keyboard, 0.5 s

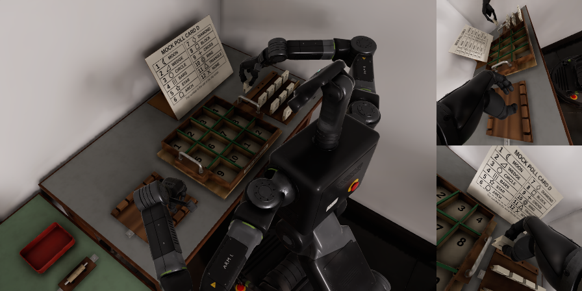R 130 980 1159, 0 100 1, -80 -1 60, 10, tips 16 33 124, 24 58 126, 7 58 126, -10 42 56, -22 41 51. L -125 984 578, 0 100 0, -28 0 -96, 30, tips 15 -25 124, 24 -70 125, 7 -69 125, -10 -41 66, -22 -39 60. Base. Camera 1150, 0 77 64, 100 -1 0

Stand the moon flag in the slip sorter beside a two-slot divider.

R> a103 s63 x10 L> a1
